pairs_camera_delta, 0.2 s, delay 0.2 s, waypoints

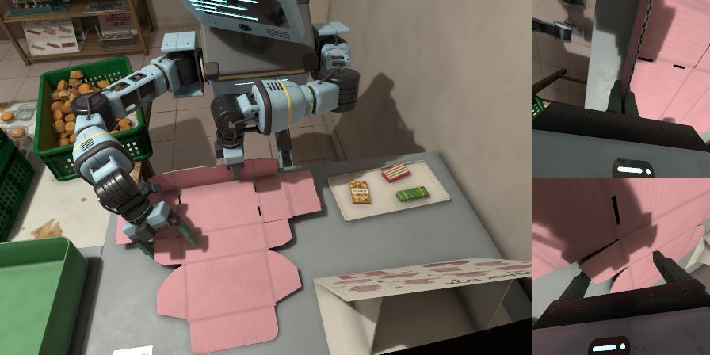R -234 176 859, 46 73 50, 89 -40 -24, 105. L -85 -15 959, 3 64 76, 17 75 -64, 3. Base. Camera 808, -2 -65 -76

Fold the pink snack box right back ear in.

R: position x=+12 y=-6 z=-3 rotation rx=+0.1 ry=-0.4 rz=+0.0 grip=-1 | L: position x=+1 y=+23 z=+27 rotation rx=-0.1 ry=+0.0 rz=+0.6 grip=-3 | base forward=+0 left=+0 turn_left=+0.0
